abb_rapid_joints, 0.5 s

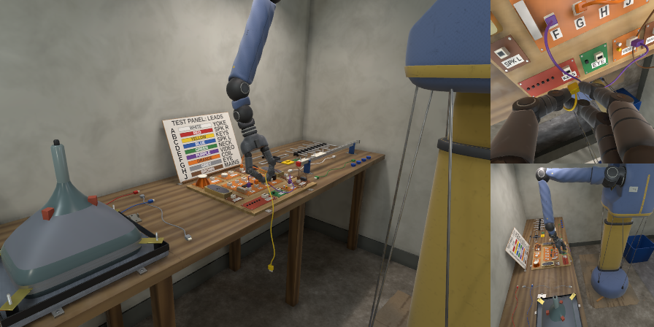R joints 42 97 -105 107 -34 11 -69, 185 -655 827, -14 36 -92, -93 26 24, 0, tips 0 -13 175, 15 19 179, -15 -3 173. Torso joints 921. Base. Camera 960 195 1232, -59 -75 -29, -78 62 0
MoveAbsJ [41.9,96.8,-105.4,106.6,-34.1,11.4,-69.4], vmax, fine, tool0;
g_MoveTo 0.0;
Set_thumb [0.0,-12.5,175.1];
Set_index [15.2,18.9,179.0];
Set_middle [-15.2,-3.1,172.9];
Set_torso [921.2];
Set_base [0.0,0.0,0.0];

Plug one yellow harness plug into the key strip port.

MoveAbsJ [40.2,94.6,-106.9,103.3,-30.5,12.4,-69.7], vmax, fine, tool0;
Set_thumb [0.0,11.1,162.5];
Set_index [15.2,-6.4,168.2];
Set_middle [-15.2,-11.1,168.5];
